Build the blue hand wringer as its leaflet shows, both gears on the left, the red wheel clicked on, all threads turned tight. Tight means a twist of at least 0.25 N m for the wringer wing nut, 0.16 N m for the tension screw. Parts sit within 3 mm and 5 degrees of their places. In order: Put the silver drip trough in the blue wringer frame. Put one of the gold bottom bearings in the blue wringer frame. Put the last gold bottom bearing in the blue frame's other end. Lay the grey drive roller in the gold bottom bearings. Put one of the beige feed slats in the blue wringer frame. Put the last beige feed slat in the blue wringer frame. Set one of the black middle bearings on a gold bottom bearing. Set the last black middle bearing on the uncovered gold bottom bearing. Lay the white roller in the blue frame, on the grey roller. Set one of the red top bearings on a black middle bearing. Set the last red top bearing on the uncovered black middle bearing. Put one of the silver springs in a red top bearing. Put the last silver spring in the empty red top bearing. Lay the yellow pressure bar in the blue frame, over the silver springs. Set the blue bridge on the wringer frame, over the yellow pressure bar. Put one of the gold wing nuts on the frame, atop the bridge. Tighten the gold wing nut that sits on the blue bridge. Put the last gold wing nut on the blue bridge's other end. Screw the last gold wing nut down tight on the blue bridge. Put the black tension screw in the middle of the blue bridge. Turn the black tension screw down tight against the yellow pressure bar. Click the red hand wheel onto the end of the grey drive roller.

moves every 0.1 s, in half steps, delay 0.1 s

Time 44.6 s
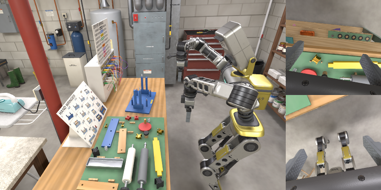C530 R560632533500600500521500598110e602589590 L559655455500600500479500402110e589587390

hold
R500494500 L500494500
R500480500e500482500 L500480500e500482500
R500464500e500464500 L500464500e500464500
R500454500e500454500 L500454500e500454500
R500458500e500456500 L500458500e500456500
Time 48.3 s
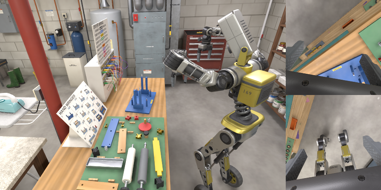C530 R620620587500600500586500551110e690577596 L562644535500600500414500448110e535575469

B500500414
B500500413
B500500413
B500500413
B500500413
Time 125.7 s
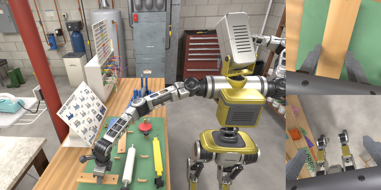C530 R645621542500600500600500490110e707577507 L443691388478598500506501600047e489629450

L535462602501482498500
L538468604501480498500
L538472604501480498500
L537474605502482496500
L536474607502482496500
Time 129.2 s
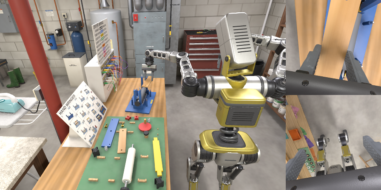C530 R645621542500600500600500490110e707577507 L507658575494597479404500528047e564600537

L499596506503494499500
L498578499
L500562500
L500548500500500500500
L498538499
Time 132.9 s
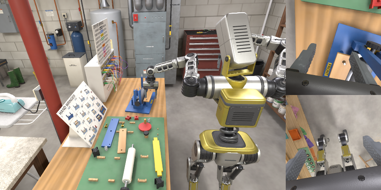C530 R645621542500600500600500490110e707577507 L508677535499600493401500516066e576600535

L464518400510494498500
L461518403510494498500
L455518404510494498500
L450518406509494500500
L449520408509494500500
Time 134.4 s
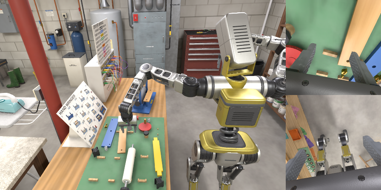C530 R645621542500600500600500490110e707577507 L468693459500597523400500499066e497610502

L459514427506496501500
L471510448504496502500
L484506471
L492502489
hold
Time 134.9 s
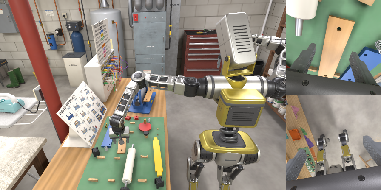C530 R645621542500600500600500490110e707577507 L460696445499596527400500496066e491613488

hold
L500502500
L500512500502500501500
L500522500
L500528500
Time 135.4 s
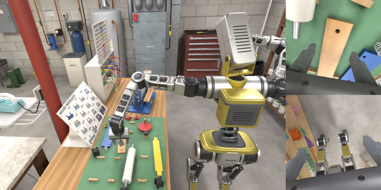C530 R645621542500600500600500490110e707577507 L460698444499596528400500496066e490613487

L500528500
L500524500
L501518498
L500510500
hold
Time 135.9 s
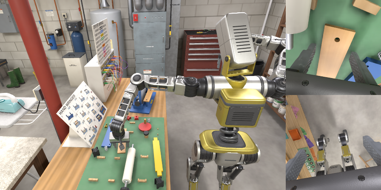C530 R645621542500600500600500490110e707577507 L460704444499596528400500496066e489614484

hold
hold
L500500500501500498470
hold
L500500500500500500500
hold
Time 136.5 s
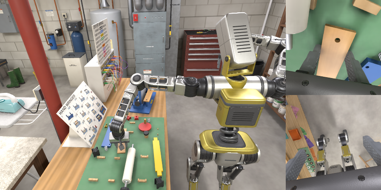C530 R645621542500600500600500490110e707577507 L460704444499596528400500496047e489614484

L500492500
L500476500
L498460512
L492450537500502500500
L485452564500504500500
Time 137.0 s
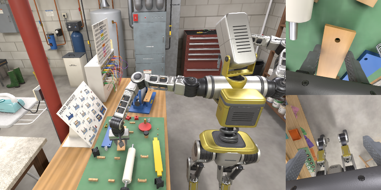C530 R645621542500600500600500490110e707577507 L460698446499596528400500497047e490613487

L478460585498506499500
L476468598498506499500
L476474602500506500500e536494561
L475478604500506500500
L476482607500506500500
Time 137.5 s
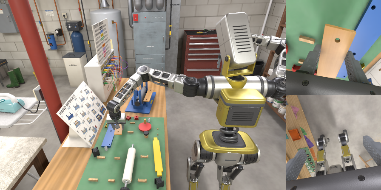C530 R645621542500600500600500490110e707577507 L454688471501596526400500502047e498610504

L477482605499506502500
L475480604499506502500
L475478604498506499500
L477480605498508499500
L481482605499508502500
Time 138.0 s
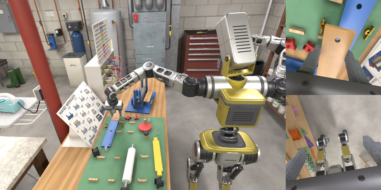C530 R645621542500600500600500490110e707577507 L447683499503597524400501508047e507608515

L487482606499506502500
L494480607500506500500
L502482607500506500500
L514482607500506500500
L527484604499506502500
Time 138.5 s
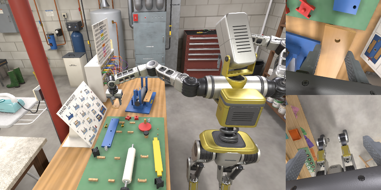C530 R645621542500600500600500490110e707577507 L446678528504597523401501514047e513608520

L540486600499506502500
L553488593500506500500
L564492585500506500500
L573496581500506500500
L574504575498506499500
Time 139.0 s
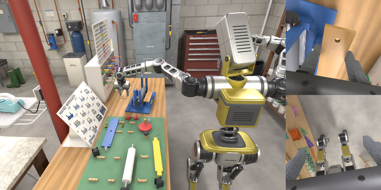C530 R645621542500600500600500490110e707577507 L459675554504597522402500519047e525607528

L569518570498506499500
L554530553
L530536529500502500500
L511530510500502500500
L501516503
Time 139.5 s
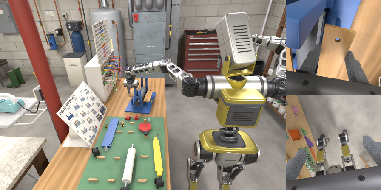C530 R645621542500600500600500490110e707577507 L473682567505598520403501523047e536610534

hold
hold
hold
L498502499
L498506499
L498510499
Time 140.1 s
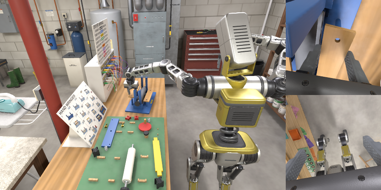C530 R645621542500600500600500490110e707577507 L473683568505598520403501523047e536611534

L499512502503498499500
L499512502
L500510500
L500510500
L500512500
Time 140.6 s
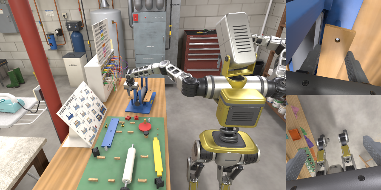C530 R645621542500600500600500490110e707577507 L472687568506597522402501522047e535613534

L500512500
L500510500
L500512500
L499512497497500501500
hold
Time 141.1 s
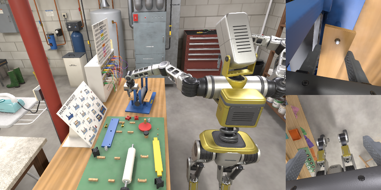C530 R645621542500600500600500490110e707577507 L472689568506597522403501522047e535614533

hold
L500500500497500501510
L500502500497500501507
hold
L500490500
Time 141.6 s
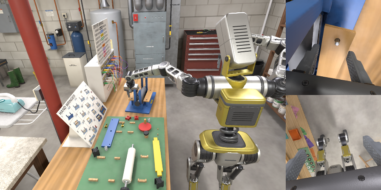C530 R645621542500600500600500490110e707577507 L472690568505598521403500522054e535615534

L500472500
L496452495498502499500
L488436489496504500500
L465442468492508503500
L438462445489512503493
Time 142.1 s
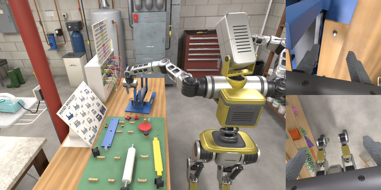C530 R645621542500600500600500490110e707577507 L470679566505598519403501524054e535610533

L420482429485516503500
L416496424484516505500
L416502422483516507500
L419504422483518507500
L425506415483518507500
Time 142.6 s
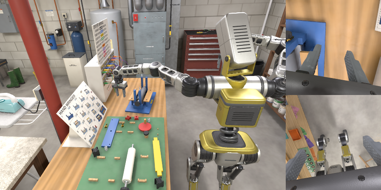C530 R645621542500600500600500490110e707577507 L447675544502600502408501540047e515612522

L433508408485518508500
L442508404484518510500
L449510399483518511500
L458512395483518511500
L466512392485518512500
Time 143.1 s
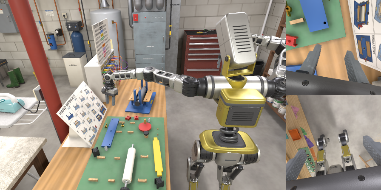C530 R645621542500600500600500490110e707577507 L433678521494599488415501553047e507616515

L474512389485520512500
L481512391485520512500
L488512390485518512500
L492512390485518512500
L494514391485520512500
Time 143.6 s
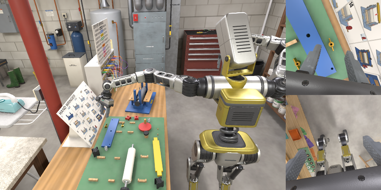C530 R645621542500600500600500490110e707577507 L427681488478595476427500569047e509619517

L495514389486518513500e498518495
L495512389486518513500e492516489
L494512391486518513500e484504483
L496514392488518514500e478498477
L496512392490516515500e475498471
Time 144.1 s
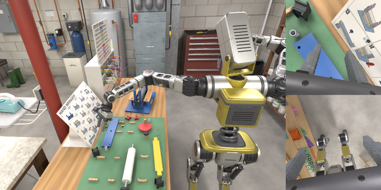C530 R645621542500600500600500490110e707577507 L425685461463588471439501579047e507621514

L497512394491516513500
L495512398490516511500
L496510417493512510500
L498506440495508509500
L498504465497506505500
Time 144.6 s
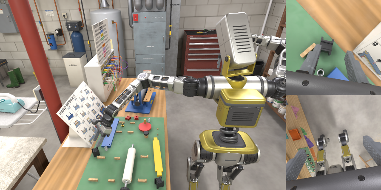C530 R645620542500600500600500490110e707577507 L424688435450581470449500586047e498621503

L498500486
L501500498
hold
hold
L501510503
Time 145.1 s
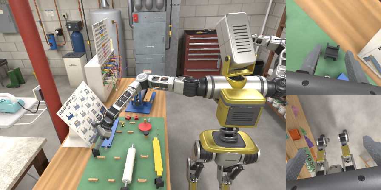C530 R645621542500600500600500490110e707577507 L424688432448580470451500587047e497621501

L501522503
L500530500501500498500
L501534498
L503532499
L502524501
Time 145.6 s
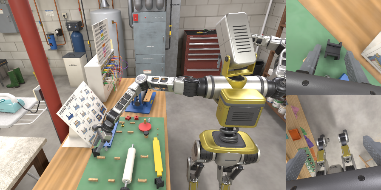C530 R645621542500600500600500490110e707577507 L424695432449581471451500587047e496622499

L500514500
hold
hold
L500500500500500500470
hold
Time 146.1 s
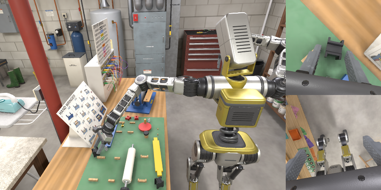C530 R645621542500600500600500490110e707577507 L424697432449581471451501587047e495622498

hold
hold
hold
L500490500
L500472500
L502448505500502500500
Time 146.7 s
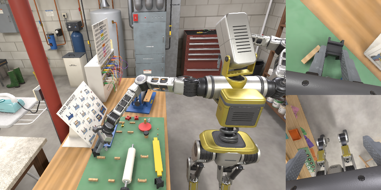C530 R645621542500600500600500490110e707577507 L424697432449581471451500587028e495622498

L506426514500504500500
L514418534500508500500
L524422558500510500500
L533438580500510500500
L539454593500510500500
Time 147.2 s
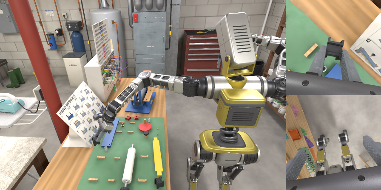C530 R645621542500600500600500490110e707577507 L427678439447581474456500590028e502620508

L541466598500512500500
L542474601500512500500
L544478602500512500500
L543478604500512500500
L543476604501512498500
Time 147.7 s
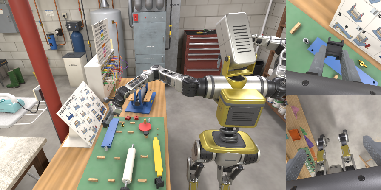C530 R645621542500600500600500490110e707577507 L439669466444580479465500594028e521617527

L544476602501512498500
L544478602500512500500
L542476601500514500500
L542476601500514500500
L544476602500512500500
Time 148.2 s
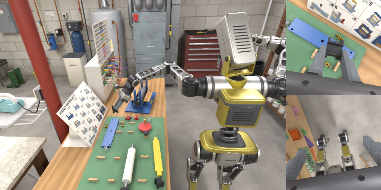C530 R645621542500600500600500490110e707577507 L451662493443581486476500597028e545613537

L543476604500512500500
L543476604500514500500
L542476601500514500500
L542476601501512498500
L544476602501512498500
